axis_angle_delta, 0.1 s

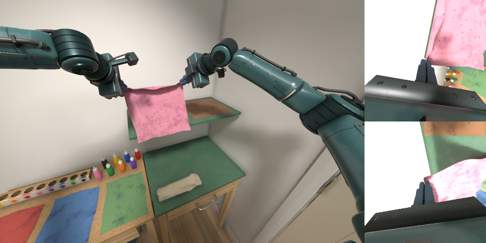R 640 -134 1347, 75 41 -52, -54 -10 -84, 2. L 595 98 1345, 84 -13 -53, -55 -9 -83, 2. Base. Head -12 30. Camera 118 -19 1461, 85 -18 -50, -21 -98 0

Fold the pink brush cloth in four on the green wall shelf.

right position: 1.7 0.2 -1.1; rotation: -0.61 0.79 -0.02 0.7; gripper: 0.0
left position: 1.7 0.4 -1.0; rotation: -0.23 0.97 0.03 0.6; gripper: 0.0
head: 0.0 0.1
